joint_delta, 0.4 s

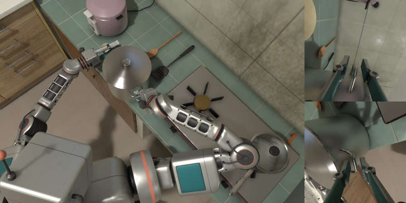R joints 43 111 -1 143 -96 63 116, 499 -334 169, 55 24 -80, -80 -10 -59, 26. L joints 97 -14 -67 32 -40 34 -6, 806 -290 160, 30 -95 0, 0 0 100, 32. Torso joints 138. Camera 111 -255 1195, 31 -12 -94, -26 -96 4

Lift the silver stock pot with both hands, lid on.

R489496500501488491510500 L500494499500501493502500
